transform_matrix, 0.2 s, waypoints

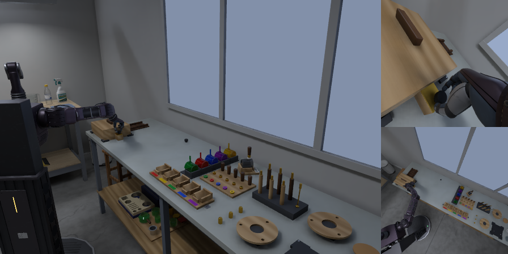R 652 -331 74, 0 0 -100, 82 -57 0, 18, tips 12 18 104, 13 60 105, 5 38 58, -8 34 53, -18 34 47. Base. Camera -1334 -833 732, 95 -2 -31, -3 -100 -2
matrix: 0.567 0.824 -0.005 0.652 0.824 -0.567 0.001 -0.331 -0.002 -0.005 -1.000 0.074; gripper: 0.018; thumb: 0.012 0.018 0.104; index: 0.013 0.060 0.105; middle: 0.005 0.038 0.058; ring: -0.008 0.034 0.053; little: -0.018 0.034 0.047
base: 0.000 0.000 0.000

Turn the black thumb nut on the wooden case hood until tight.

gripper: 0.012; thumb: -0.003 0.023 0.104; index: 0.027 0.055 0.105
